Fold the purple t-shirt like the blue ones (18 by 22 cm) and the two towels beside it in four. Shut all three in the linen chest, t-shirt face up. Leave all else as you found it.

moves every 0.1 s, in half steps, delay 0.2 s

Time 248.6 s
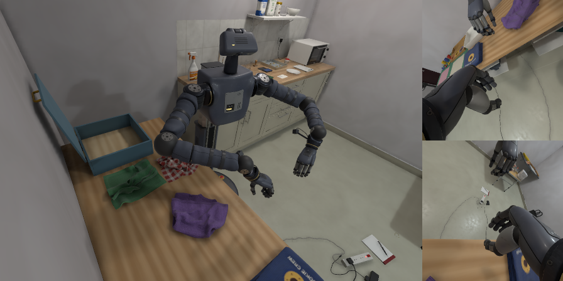C539 R581682397506600493596497527029t515524624i521569626m504569626r488569622l472572609e477622394 L638682438506600493556503583029t515475625i521431625m504431626r488431622l472428609e663634538

B500500569
B500500563
B500500558
B500500552
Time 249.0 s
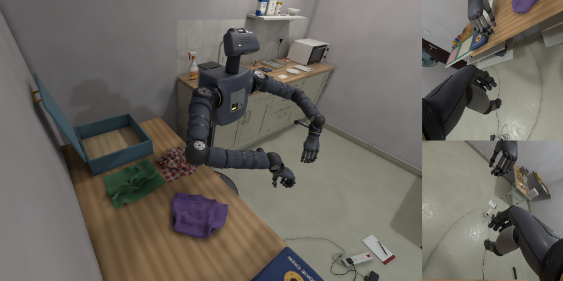C539 R606682412507600494588497547029t515524624i521569626m504569626r488569622l472572609e506622387 L653682464507600494537503593029t515475625i521431625m504431626r488431622l472428609e656634567

R497500497 L499500498 B500500545
B500500538
B500500531
B500500523
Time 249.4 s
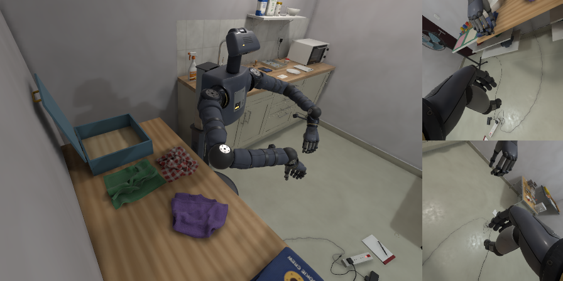C539 R621682424508600495580497559029t515524624i521569626m504569626r488569622l472572609e525623385 L660682482508600495523503597029t515475625i521431625m504431626r488431622l472428609e648634585

L499498498 B500500515
R496500498 L499498496500502500500 B500500507
B503500502
R499500498 L499500498 B511500500
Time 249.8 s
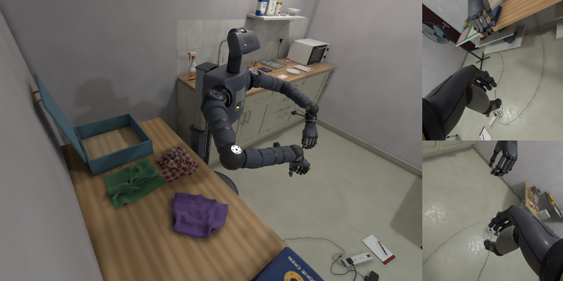C539 R626682429508600496577497563029t515524624i521569626m504569626r488569622l472572609e532622385 L662682489508600496519503598029t515475625i521431625m504431626r488431622l472428609e645634590

B521500500
B531500499
B540500499
B547500500
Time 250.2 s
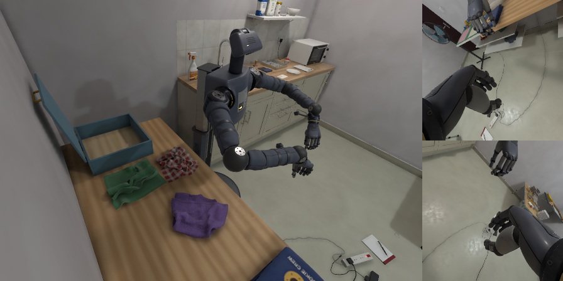C539 R631682426508600495577496563029t515524624i521569626m504569626r488569622l472572609e536622382 L666681486508600495519503598029t515475625i521431625m504431626r488431622l472428609e649634588

B553500500
B559500500
B563500500
B565500500
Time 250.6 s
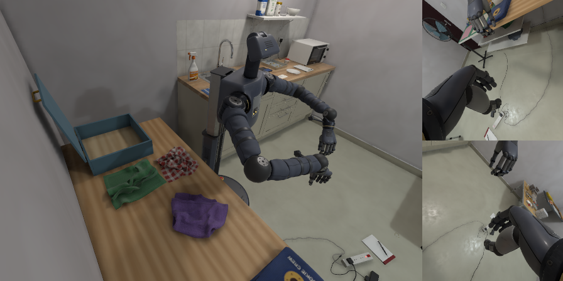C539 R650682414508600496577496563029t515524624i521569626m504569626r488569622l472572609e553623372 L686682474508600496519503598029t515475625i521431625m504431626r488431622l472428609e667634578

B566500500
B566500500
B564500500
B560500500
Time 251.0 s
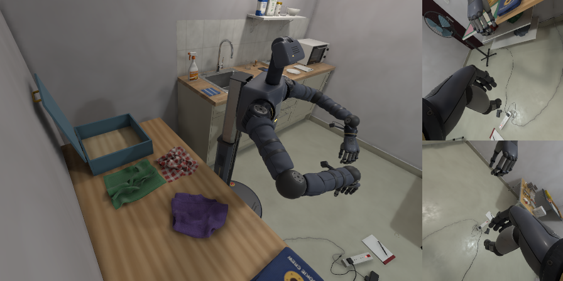C539 R675682399508600496577496563029t515524624i521569626m504569626r488569622l472572609e578623357 L711682459508600496519503598029t515475625i521431625m504431626r488431622l472428609e691634563

B555500500
B549500500
B542500500
B534500500
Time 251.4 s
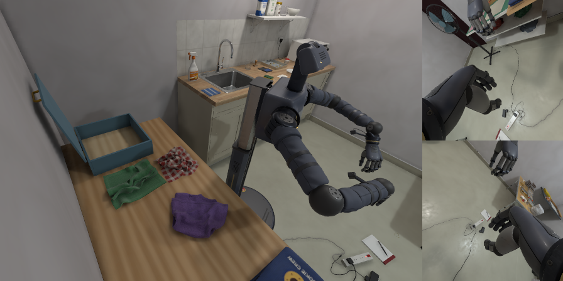C539 R700682384508600496577497563029t515524624i521569626m504569626r488569622l472572609e606623341 L736682444508600496519503598029t515475625i521431625m504431626r488431622l472428609e719634546

B525500500
B515500500
hold
B500500497
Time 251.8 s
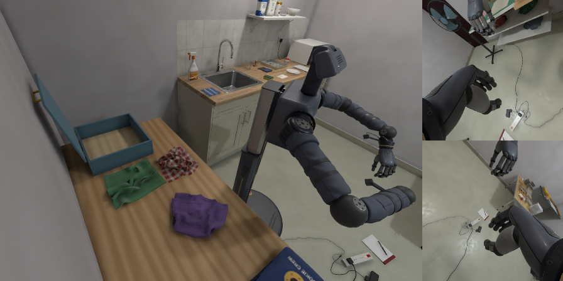C539 R710683378508600496577497563029t515524624i521569626m504569626r488569622l472572609e615623335 L746682438508600496519503598029t515475625i521431625m504431626r488431622l472428609e728634541

B499500491
B500500485
B500500479
L502502496 B500500473
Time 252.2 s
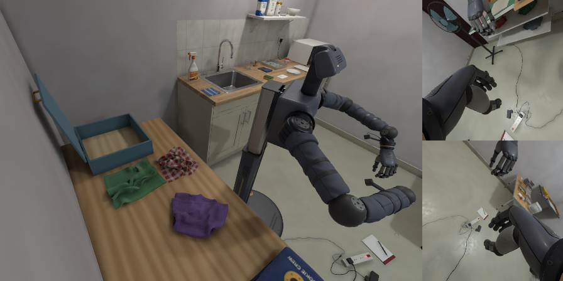C539 R708682377508600495578497562029t515524624i521569626m504569626r488569622l472572609e615623335 L745682437508600495521503598029t515475625i521431625m504431626r488431622l472428609e730634539

B500500467
R497498500 B500500462
B500500457
R499500498 B500500452
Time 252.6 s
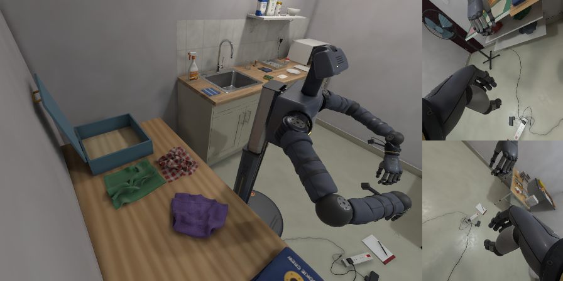C539 R698682367507600495584497554029t515524624i521569626m504569626r488569622l472572609e599623335 L741682422507600495531503595029t515475625i521431625m504431626r488431622l472428609e737634525

R499500498 B500500448
L499498498 B500500443
B500500439
B500500435
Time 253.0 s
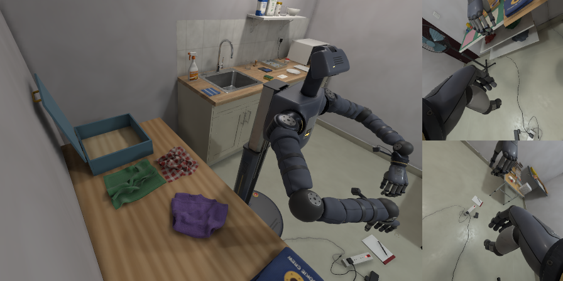C539 R683682356507600494591497541029t515524624i521569626m504569626r488569622l472572609e583622338 L733682405506600494544503590029t515475625i521431625m504431626r488431622l472428609e742634510

L499500498 B500500432
B500500428
R497500500 B500500425
B500500423
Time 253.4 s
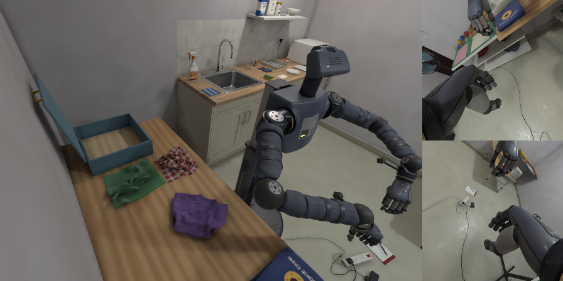C539 R654682343505600492598496519029t515524624i521569626m504569626r488569622l472572609e550622349 L714682378505600492564503577029t515475625i521431625m504431626r488431622l472428609e748634476

B500500421
B500500419
B500500418
B500500417
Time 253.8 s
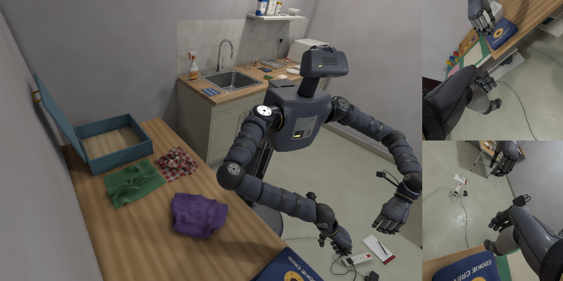C539 R621682337503600491600496495029t515524624i521569626m504569626r488569622l472572609e522622368 L688682356503600492580503559029t515475625i521431625m504431626r488431622l472428609e744634442

B500500416
B500500416
B500500416
B500500417
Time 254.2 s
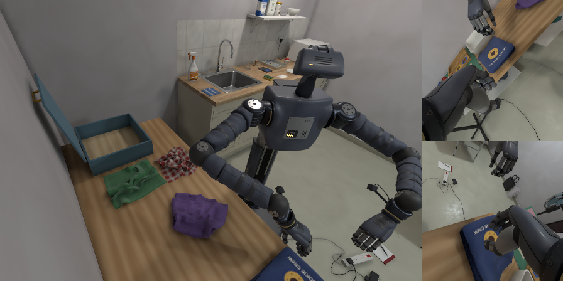C539 R590682338501600491596496472029t515524624i521569626m504569626r488569622l472572609e504622387 L660682342501600491592503540029t515475625i521431625m504431626r488431622l472428609e736634417

B500500419
B500500421
B500500422
B500500424
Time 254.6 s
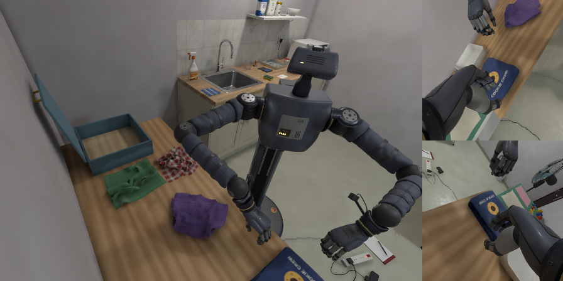C539 R553682350499600491584496446029t515524624i521569626m504569626r488569622l472572609e483623425 L621682334498600491599503512029t515475625i521431625m504431626r488431622l472428609e713634381

B500500428
B500500431
B500500435
B500500438
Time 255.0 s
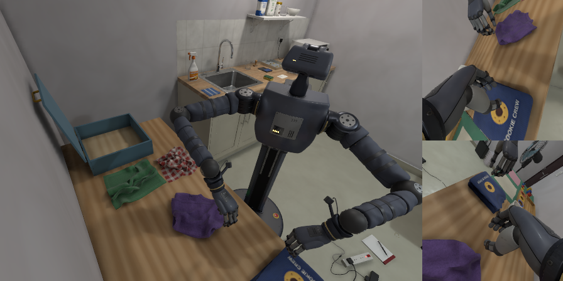C539 R530682364497600491572496431029t515524624i521569626m504569626r488569622l472572609e477623449 L594682335497600492600503492029t515475625i521431625m504431626r488431622l472428609e696634365

B500500443
R502500499 B500500447
L503500500 B500500452
B500500457
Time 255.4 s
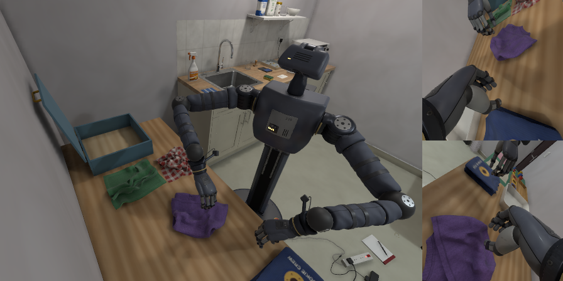C539 R511682381495600492558496418029t515524624i521569626m504569626r488569622l472572609e475623475 L568682341495600493596503474029t515475625i521431625m504431626r488431622l472428609e673634351

B500500462
B500500467
R502498499 B500500473
B500500479
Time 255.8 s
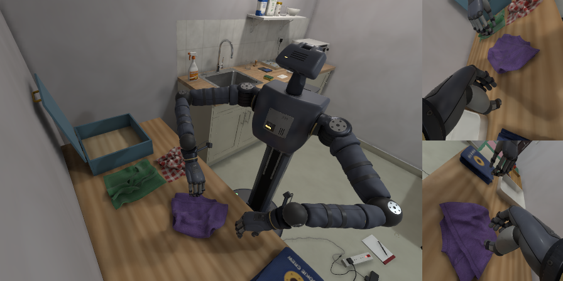C539 R500682395494600493547496412029t515524624i521569626m504569626r488569622l472572609e476623494 L552682347494600493592503461029t515475625i521431625m504431626r488431622l472428609e657634343

B500500484
R502500499 L503500497 B500500490
B500500496
hold
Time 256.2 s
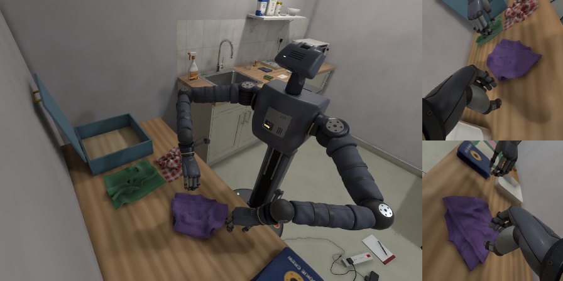C539 R496682402494600493541496409029t515524624i521569626m504569626r488569622l472572609e478623503 L544682351494600494590503456029t515475625i521431625m504431626r488431622l472428609e647634341

hold
R493500501500496500500i500498500m500499500r500498500l500498500 L500500513500494500500t500497500i500502500m500501500r500502500l500502500
R484500500502490499500t501508499i500495499m500497499 L498500528502488499500t500491498i500505499m500503499
R477502501502486499500t500502501i500498500m500498500 L497502545502480499500t500495499i500502499m500502499
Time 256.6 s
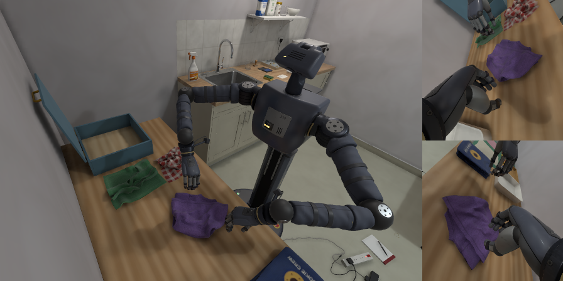C539 R496682402494600493541496409029t515524624i521569626m504569626r488569622l472572609e478623504 L544682351494600494590503456029t515475625i521431625m504431626r488431622l472428609e647634340

R472504501502480499500t500507499i500496499m500497499 L496506556503474500500t500501500i500501500m500501500
R467506499500478497500t501514496i500492498m500495499 L496508559503472500500i500498501
R469508498502478496500t500499500i500501500m500501500 L497510558504470499500i500499501
R470512499503478497500m500502501 L499514557503470497500
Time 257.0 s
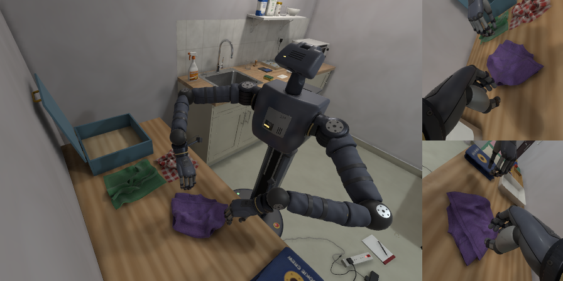C539 R490683402496600494552497415020t515530624i521564625m504566625r488568622l472570609e479624502 L544683362495600494596503472023t515471624i521434625m504433625r488433622l472430609e647635341

R473514499502478499500 L497518555503470497500
R473514499500478497500 L495518552503470500500
R475516498500476497500 L497520548503470500500
R475518498502476499500 L497522545504470499500
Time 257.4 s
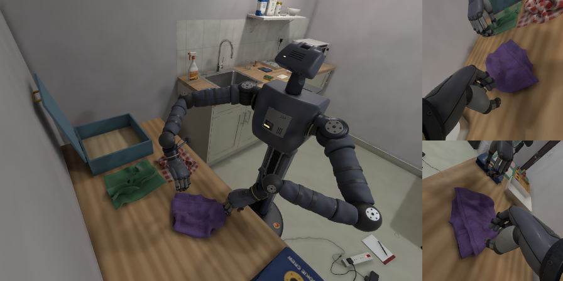C539 R484685402499600494566496425023t515528624i521566625m504567625r488568622l472570609e479627498 L543686374498600496600502494025t515473624i521433626m504433625r488433622l472430609e643641342

R477520498502478499500 L494524542504470499500
R479522497503478497500 L494526539502470499500
R479524497503478497500 L496528538502470499500
R482524497502478499500 L496528535504470499500
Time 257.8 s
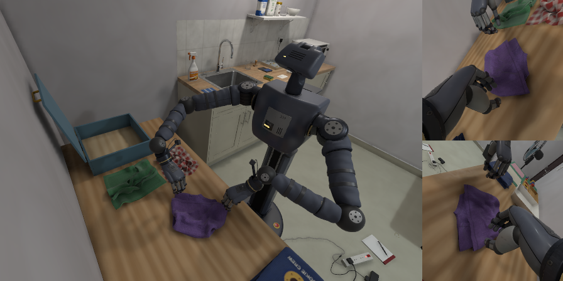C539 R479690401502600495578495438024t515527624i521566625m504567626r488568622l472570609e481630490 L542691384499600498598502518025t515473624i521433626m504433625r488433622l472430609e637650346

R485526497502480499500 L496530532504472499500e470534526
R486536499502488499500 L495540531502482499500
R486544499 L495548528
R489546496e512512471 L496548522
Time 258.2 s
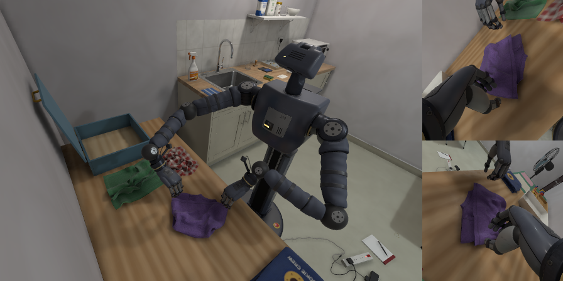C539 R475696401505600497587494451024t515527624i521566625m504567626r488568622l472570609e483633480 L541698392500600500592500538025t515473624i521433626m504433625r488433622l472430609e630659352

R492542497 L497542515
R494530500 L499534511
R498522501 L498522507
R497510500 L500512503
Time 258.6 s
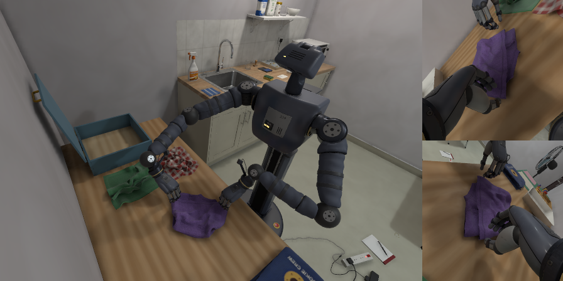C539 R472705400505600497587494451024t515527624i521566625m504567626r488568622l472570609e486636474 L540708396500600500592500539025t515473624i521433626m504433625r488433622l472430609e628664357

hold
hold
hold
R502508499 L500508500
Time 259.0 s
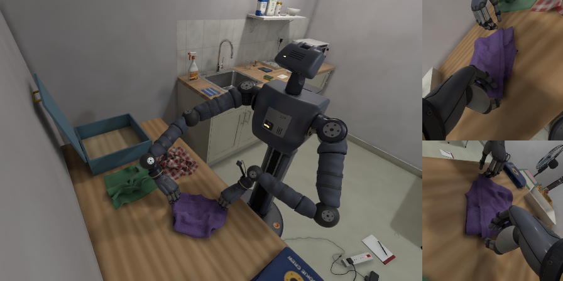C539 R472707400505600497587495451024t515527624i521566625m504567626r488568622l472570609e487638472 L540711397500600500592500539025t515473624i521433626m504433625r488433622l472430609e628666358

R503518497 L500516500
R502522496 L500518500
R499520496 L500516500
R502518496 L500518500
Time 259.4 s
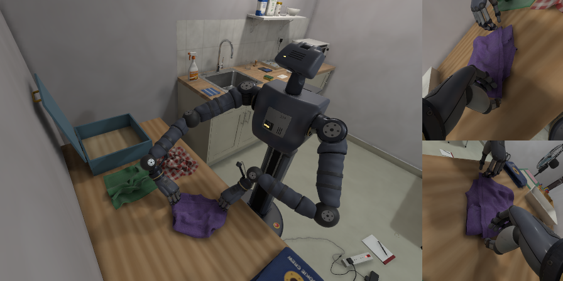C539 R472711400505600497587495451024t515527624i521566625m504567626r488568622l472570609e489639470 L540713397500600500592500539025t515473624i521433626m504433625r488433622l472430609e629666359

R502518499 L500518500
R502512499
L501506502
hold
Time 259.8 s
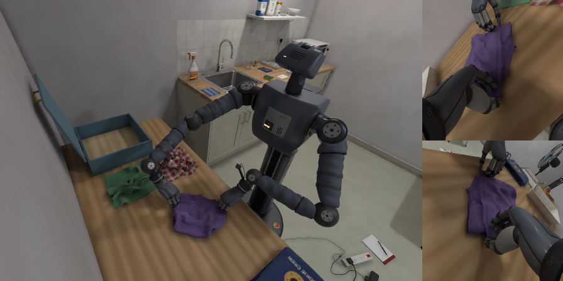C539 R473714399505600497587495451024t515527624i521566625m504567626r488568622l472570609e491641468 L540716397499600500592500539025t515473624i521434625m504434625r488433622l472430609e630667360

hold
Li500499500
Lm500498501
R497500500
hold
R497500500
Li500499500
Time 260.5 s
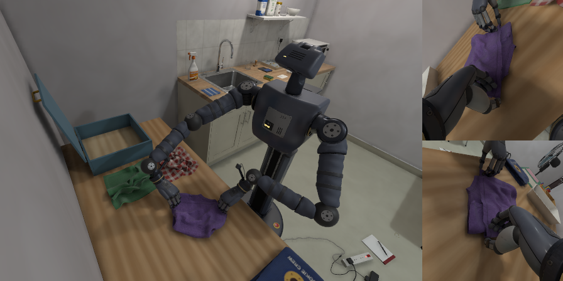C539 R472714399505600497587495451024t515527624i521566625m504567626r488568622l472570609e491641467 L540716397499600500592501539025t515473624i521434625m504434625r488433622l472430609e630667360

Lm500498501
hold
Rt500504500i500496500m500495500r500494500l500495500 Lt500495500i500504500m500504501r500505500l500505500
hold
Rt500504500i500495500m500494499r500494500l500495500 Lm500504500r500506500l501505500
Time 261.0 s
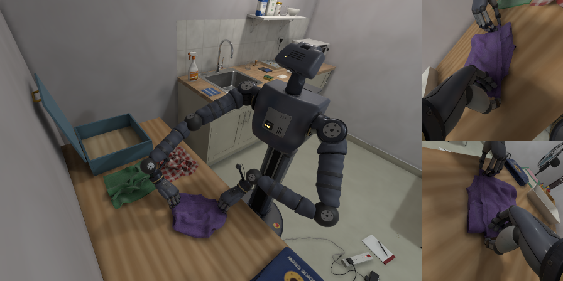C539 R472714399505600497587495451023t515528624i521566625m504566626r488566622l472569609e491641467 L540716397499600500592501539024t515473624i521434625m504434625r488434622l472431609e630667360

Rt500503500i500495500m500494499r500494499l500495500 Lt500496500i500504500m500505500r500506500l501505500
Rt500503500i500495500m500495500r500494500l500495500 Lt500496500i500504500r500506500l500505500
Rt500503500i500495500m500496500r500494500l500495500 Li500504500m500504500r500506500l500504500
Rt500503500i500495500m500496500r500495500l501495500 Lt500496500i500504500m500504500r500506500l500504500
